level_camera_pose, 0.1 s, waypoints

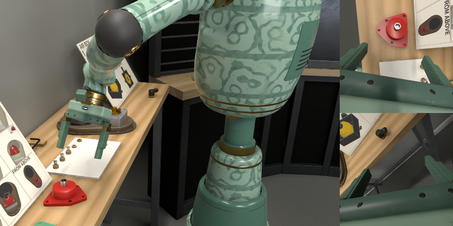R 151 469 1598, -77 62 15, 47 39 79, 110. L -220 462 890, -21 87 -44, -91 0 42, 110. Base. Camera 1422, 1 37 93, 100 -4 0
R538617649423562515547539579110 L445616473479587456409500542110 B500500500

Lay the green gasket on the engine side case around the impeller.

R538617650 L443616447485586452405500530109
